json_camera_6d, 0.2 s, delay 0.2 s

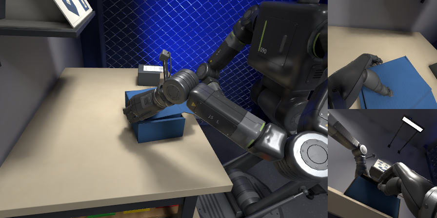R 106 -12 760, -93 20 -32, 0 -85 -53, 1, tips 15 39 124, 21 55 126, 4 55 126, -12 55 121, -27 57 109. L -63 -8 694, 0 20 98, 98 -22 4, 92, tips 15 6 124, 22 -100 125, 4 -101 125, -12 -100 122, -28 -101 104. Base. Camera 1234, 8 -86 -50
{"right": {"position": [0.106, -0.012, 0.760], "rotation": [0.374, 0.489, -0.788, 0.001, -0.850, -0.527], "gripper": 0.001, "thumb": [0.015, 0.039, 0.124], "index": [0.021, 0.055, 0.126], "middle": [0.004, 0.055, 0.126], "ring": [-0.012, 0.055, 0.121], "little": [-0.027, 0.057, 0.109]}, "left": {"position": [-0.063, -0.008, 0.694], "rotation": [-0.220, -0.955, 0.197, 0.975, -0.216, 0.043], "gripper": 0.092, "thumb": [0.015, 0.006, 0.124], "index": [0.022, -0.100, 0.125], "middle": [0.004, -0.101, 0.125], "ring": [-0.012, -0.100, 0.122], "little": [-0.028, -0.101, 0.104]}, "base": [0.000, 0.000, 0.000]}

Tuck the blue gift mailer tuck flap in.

{"right": {"position": [0.095, 0.000, 0.763], "rotation": [0.374, 0.491, -0.787, 0.026, -0.854, -0.520], "gripper": 0.000, "thumb": [0.016, 0.039, 0.124], "index": [0.021, 0.053, 0.124], "middle": [0.004, 0.052, 0.124], "ring": [-0.012, 0.056, 0.121], "little": [-0.027, 0.057, 0.109]}, "left": {"position": [-0.063, -0.013, 0.688], "rotation": [-0.295, -0.941, 0.165, 0.953, -0.303, -0.024], "gripper": 0.091, "thumb": [0.015, 0.006, 0.125], "index": [0.021, -0.100, 0.125], "middle": [0.004, -0.101, 0.126], "ring": [-0.012, -0.100, 0.122], "little": [-0.028, -0.100, 0.105]}, "base": [0.000, 0.000, 0.000]}
